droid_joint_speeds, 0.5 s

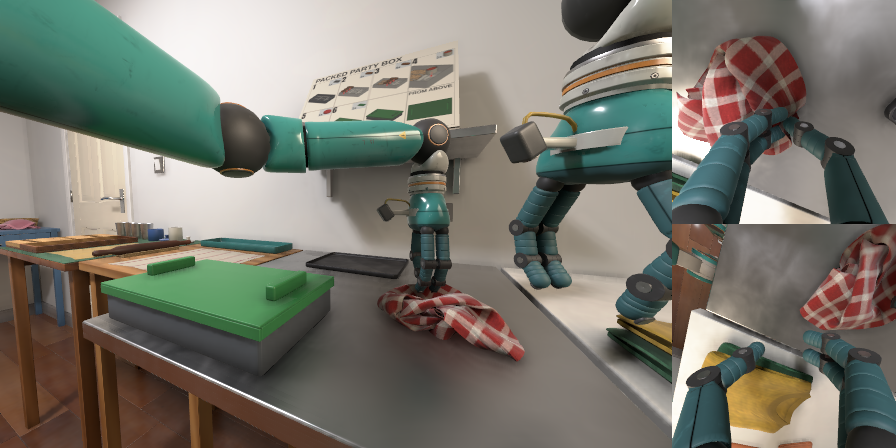R joints 108 56 -61 118 93 -97 56, 437 -84 94, 5 2 -100, 87 50 5, 42, tips 0 -30 145, 12 29 146, -12 29 146. L joints 108 38 -66 74 -92 95 85, 576 48 36, -5 -2 -100, 90 43 -6, 0, tips 0 8 146, 12 -4 147, -12 -4 147. Torso joints 371. Base. Head 24 4. Camera 177 37 159, 91 40 -7, 40 -92 0

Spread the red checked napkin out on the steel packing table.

[0.01, 0.01, 0.01, 0.03, -0.02, 0.00, -0.05, 0.66, 0.000, -0.002, 0.000, 0.000, 0.000, 0.000, 0.000, 0.000, 0.000, 0.04, 0.02, 0.02, 0.01, 0.03, 0.04, 0.01, 1.00, 0.000, 0.000, 0.000, 0.000, 0.000, 0.000, 0.000, 0.000, 0.000, 0.000, 0.000, 0.000, 0.000, 0.00, 0.00]
